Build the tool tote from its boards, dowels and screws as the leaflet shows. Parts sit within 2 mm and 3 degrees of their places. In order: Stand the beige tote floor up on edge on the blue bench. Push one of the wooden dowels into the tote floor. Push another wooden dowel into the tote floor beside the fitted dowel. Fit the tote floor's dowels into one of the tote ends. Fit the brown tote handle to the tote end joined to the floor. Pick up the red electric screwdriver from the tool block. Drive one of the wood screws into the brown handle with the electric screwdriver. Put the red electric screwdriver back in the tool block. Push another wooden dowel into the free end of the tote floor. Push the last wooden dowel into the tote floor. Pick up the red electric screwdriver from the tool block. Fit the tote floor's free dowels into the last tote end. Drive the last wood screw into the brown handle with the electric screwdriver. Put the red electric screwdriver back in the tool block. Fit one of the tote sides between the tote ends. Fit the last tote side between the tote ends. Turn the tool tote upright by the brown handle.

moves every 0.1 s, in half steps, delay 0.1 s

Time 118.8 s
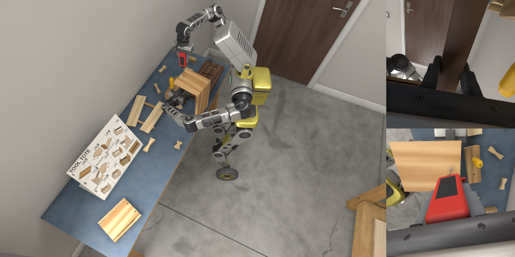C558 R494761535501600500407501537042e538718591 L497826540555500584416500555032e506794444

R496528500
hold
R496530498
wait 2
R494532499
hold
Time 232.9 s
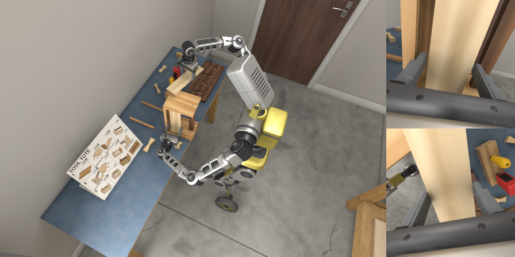C558 R501780521500600500422500562072e569734543 L482840469530500595595501470078e514816367

L496500483500454500500
L495500487500458500500
L489500495500474500500
L484500502500488500500
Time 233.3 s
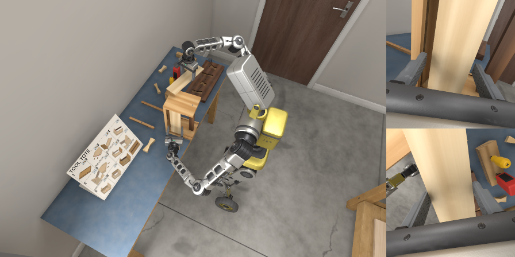C558 R501780521500600500422500562072e569734543 L481840466499500600600501501078e523819356

L480500506
L480502506
L480500506
L482500507
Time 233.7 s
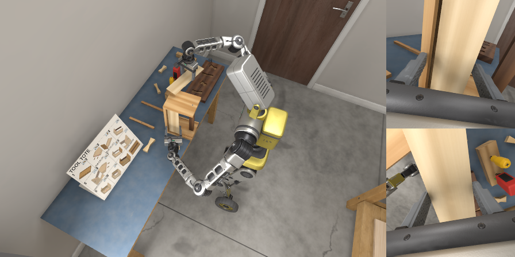C558 R501780521500600500422500562072e569734543 L477840467496500600600501504079e521819359

L489500504
L497500501
hold
hold
hold
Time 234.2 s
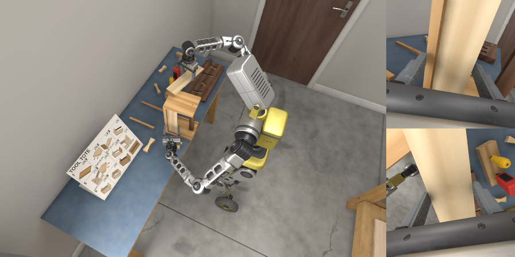C558 R501780521500600500422500562072e569734543 L475840468496500600600501504079e521819360

hold
L496500500
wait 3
R499510487478498515500 L512498483500500500500
R498520475456496531500 L529492469500502500492
